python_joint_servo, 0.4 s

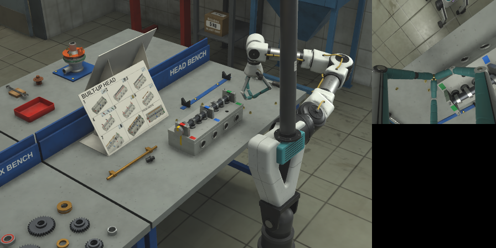R joints 128 80 -113 115 98 -96 5, 487 -465 136, 0 0 -100, 87 49 0, 5, tips 0 -9 167, 8 4 167, -8 5 167. Torso joints 279. Base. Camera -750 1268 1388, 58 -61 -54, -73 -69 -2
arm.servo_j([2.240, 1.396, -1.973, 2.004, 1.718, -1.678, 0.087])
arm.gripper.move(0.005)
arm.move_thumb(0.000, -0.009, 0.167)
arm.move_index(0.008, 0.004, 0.167)
arm.move_middle(-0.008, 0.005, 0.167)
torso.move(0.279)
base.move(0.000, 0.000, 0.000)

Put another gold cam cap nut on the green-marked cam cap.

arm.servo_j([2.188, 1.295, -1.948, 1.862, 1.734, -1.654, -0.886])
arm.gripper.move(0.000)
arm.move_thumb(0.000, -0.004, 0.164)
arm.move_index(0.001, 0.000, 0.163)
arm.move_middle(-0.001, 0.001, 0.163)
